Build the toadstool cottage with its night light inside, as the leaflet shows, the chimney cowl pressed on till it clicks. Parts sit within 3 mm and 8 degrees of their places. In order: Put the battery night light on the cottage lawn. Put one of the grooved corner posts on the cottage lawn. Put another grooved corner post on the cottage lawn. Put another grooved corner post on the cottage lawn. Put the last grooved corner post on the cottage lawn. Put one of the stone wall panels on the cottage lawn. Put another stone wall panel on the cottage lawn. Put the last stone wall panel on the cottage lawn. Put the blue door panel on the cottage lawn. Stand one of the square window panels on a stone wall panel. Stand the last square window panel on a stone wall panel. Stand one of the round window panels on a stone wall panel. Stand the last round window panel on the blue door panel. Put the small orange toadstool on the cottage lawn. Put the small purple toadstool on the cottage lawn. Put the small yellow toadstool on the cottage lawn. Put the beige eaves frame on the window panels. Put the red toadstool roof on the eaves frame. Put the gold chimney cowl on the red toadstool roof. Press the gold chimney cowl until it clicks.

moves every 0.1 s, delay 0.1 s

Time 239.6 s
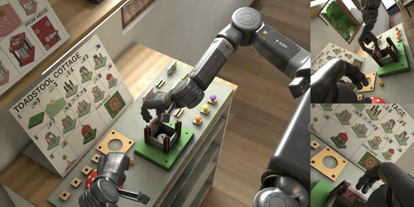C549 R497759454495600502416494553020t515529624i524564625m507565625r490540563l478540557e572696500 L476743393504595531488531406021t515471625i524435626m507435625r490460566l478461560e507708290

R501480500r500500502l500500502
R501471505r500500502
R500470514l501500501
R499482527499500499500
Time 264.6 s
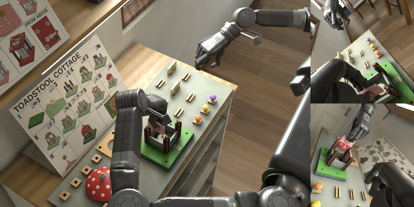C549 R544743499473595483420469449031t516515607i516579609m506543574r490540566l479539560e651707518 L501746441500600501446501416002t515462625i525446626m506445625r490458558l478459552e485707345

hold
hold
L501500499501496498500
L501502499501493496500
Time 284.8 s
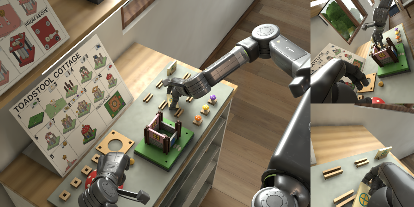C549 R513781497468595497490500600042t515506624i515583625m506544574r490540566l479539559e597723514 L476743394505595531488531406021t515472625i524436625m507435625r490460566l478461560e506710290

Rm500500497r500500497l501500497
R501496500t501513499i501488499m500500497r500500497l501500497
R501490500m500500497
R501486500m500500497r500500497l500500498
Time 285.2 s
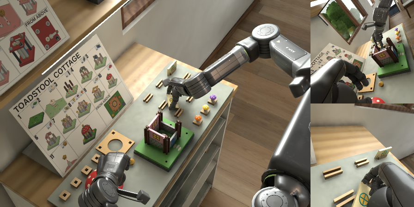C549 R513780497468595497490500600040t515508624i515582626m506544569r490540561l479539555e597723514 L476743394505595531488531406021t515472625i524436625m507435625r490460566l478461560e506710290

R502484500t500512500m500500497r500500497l500500498
R502484500
R501484501m500500497r500501498l500501498
R501485500
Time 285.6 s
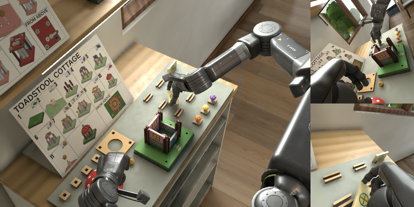C549 R513774497468595497490500600041t515507625i515582625m506544566r490540558l479540553e598720515 L476743394505595531488531406021t515472625i524436625m507435625r490460566l478461560e506710290

R501485500m500500497r500501498
R501485500
R501485501m500501498r499501499l500501499e500490502
R501485500
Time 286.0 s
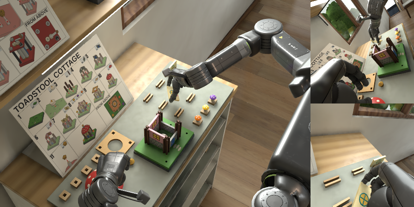C549 R513768497468595497490500600041t515507625i515582625m506544563r490541557l479541552e598717515 L476743394505595531488531406021t515472625i524436625m507435625r490460566l478461560e506710290

R501485500
R501488500r500502499
hold
hold
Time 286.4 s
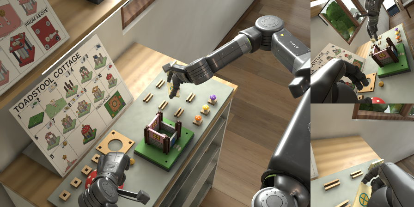C549 R513764497468595497490500600041t515507625i515582625m506545562r490543556l478541551e598715516 L476743394505595531487531406021t515472625i524436625m507435625r490460566l478461560e506710290

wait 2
R502499500500499501500
R502496500498496503500
R502492501496493505500 L502498503
R502488502494490508500 L506493515501502500500
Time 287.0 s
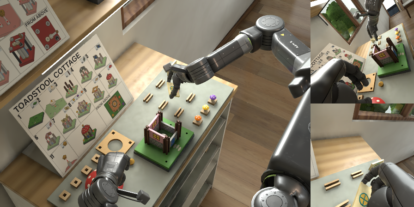C549 R513763497466594494487501599041t515507625i515582625m506545562r490543556l478541551e601715517 L476743394505595531488531406021t515472625i524436625m507435625r490460566l478461560e506711290

R502486501493487510500 L511486529502504500500
R501486500493486511500 L514481541502505499500
R500485499493485510500 L516479548503505499500
R500485498492485510500 L517479550503506499500e476498539
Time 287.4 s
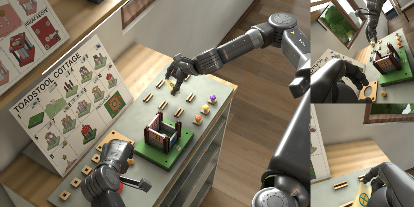C549 R513758496456587479469507595041t515507625i515582625m506545562r490543556l478541551e613715520 L480738406507594533483534407021t515472625i524436625m507435625r490460566l478461560e498712300

R499484498492485511500 L517477551503506499500e477495542
R499484496492486511500 L517477550503506499500e480495542
R498484495492486510500 L517478549504505499500e483496543
R497483494492486510500 L516478548504505499500e485495546
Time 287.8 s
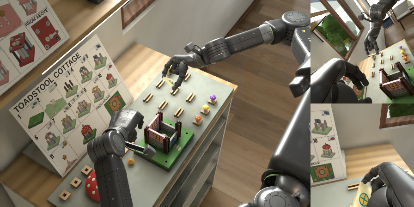C549 R512751494451577460448511585041t515507625i515582625m506545562r490543556l478541551e623714521 L486729427512593536475538411021t515472625i524436625m507435625r490460566l478461560e490710318

R497483493493486511500 L516478549504506499500e487494549
R497483492493486511500 L516479549504506499500
R496482492492486511500 L517478549504506500500
R494482490492485511500 L517478549504506500500
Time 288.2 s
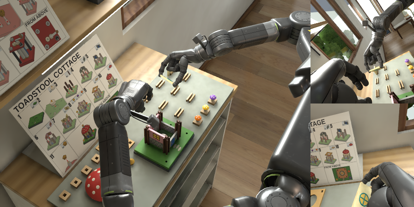C549 R510744491450565442431511572041t515507625i515582625m506545562r490543556l478541551e628714521 L493721448517591539469542415021t515472625i524436625m507435625r490460566l478461560e485708339

R494482490493486510500e499498500 L516479548503506499500e501491550
R493482489493486510500e496500500 L515487544503505499500
R494483489493486510500 L514497538503504499500
R494487490493487509500t502513499 L512509528
